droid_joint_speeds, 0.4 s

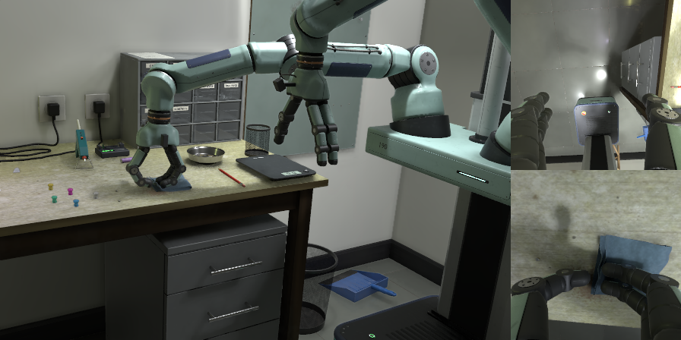R joints 2 81 -54 31 12 83 133, 799 -397 9, 5 -1 -100, -100 0 -5, 16, tips 0 -20 158, 15 18 160, -15 19 160. L joints -37 48 -16 84 -26 68 101, 605 -21 200, 0 0 -100, 0 -100 0, 152, tips 0 92 177, 15 -91 178, -15 -91 178. Torso joints 482. Camera 1405 999 532, -53 -80 -29, -84 54 6

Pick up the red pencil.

[-0.03, -0.05, -0.01, 0.04, -0.02, 0.03, -0.02, 0.88, 0.000, -0.003, 0.000, 0.000, 0.005, 0.001, 0.000, 0.000, 0.000, 0.00, 0.00, 0.00, 0.00, 0.00, 0.00, 0.00, 0.00, 0.000, 0.000, 0.000, 0.000, 0.000, 0.000, 0.000, 0.000, 0.000, 0.000]
